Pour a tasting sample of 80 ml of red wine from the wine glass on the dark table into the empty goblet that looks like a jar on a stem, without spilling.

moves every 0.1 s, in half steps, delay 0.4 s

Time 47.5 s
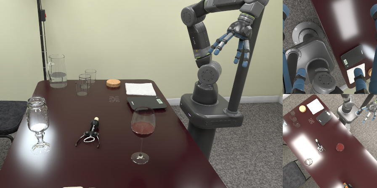C524 R596565503468594485441493580150t500414647i586500647m500586647r414500647e572534588

hold
Re508498507
Re522492515
Re535490522
Re540488524
Re540490524
Re541490521
Re541492521
Re540492519
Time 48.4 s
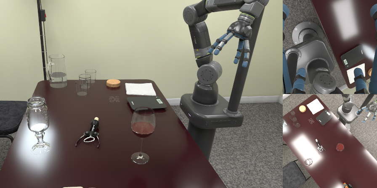C524 R596565503468594485441493580150t500414647i586500647m500586647r414500647e576533591

Re539494518
Re538494516
Re538494516
Re537496514
Re536496512
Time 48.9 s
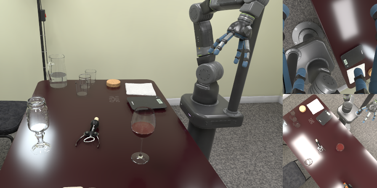C524 R596565503468594485441493580150t500414647i586500647m500586647r414500647e585531595

R498502496
R489512483501500506500
R478524468501498511500
R464540451503496519500
R452552437504496525500
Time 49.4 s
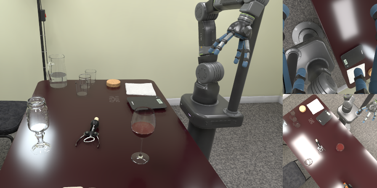C524 R596565503468594485441493580150t500414647i586500647m500586647r414500647e592530597

R440564428505496529500
R433570422505496534500
R429574423506494536500
R428576425506494536500
R425578429504494537500
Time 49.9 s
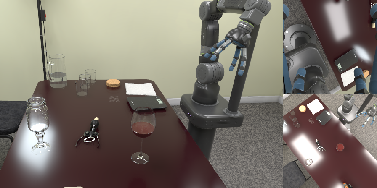C524 R588573493457589487441483579150t500414647i586500647m500586647r414500647e596528590

R423580433505494538500
R421584438506492540500
R418584444507492542500
R416586450505492543500
R417588456506492545500
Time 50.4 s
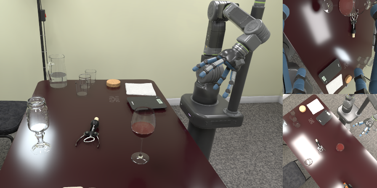C524 R572589478436576489445465576150t500414647i586500647m500586647r414500647e603526575

R419588464507492546500
R424582473506492545500
R434572483506492540500
R445560491505492534500
R461544496504494528500
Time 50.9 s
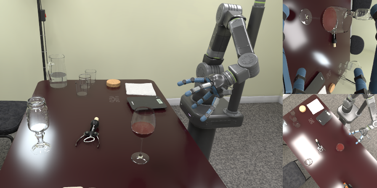C524 R554606467416554489455445571150t500414647i586500647m500586647r414500647e609529555

R475530500502496520500e500518462
R487516500
hold
hold
hold
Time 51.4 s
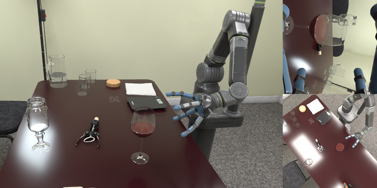C524 R544617465407534487466434567150t500414647i586500647m500586647r414500647e612535542

R485510501t500501500i499500500m500499500r501500500
R467522502t500505500i495500500m500495500r505500500
R447538503
R437548505t500504500i496500500m500496500r504500500
R428554505t500503500i497500500m500497500r503500500
R423556505t500502501i495500501m500495501r505500501
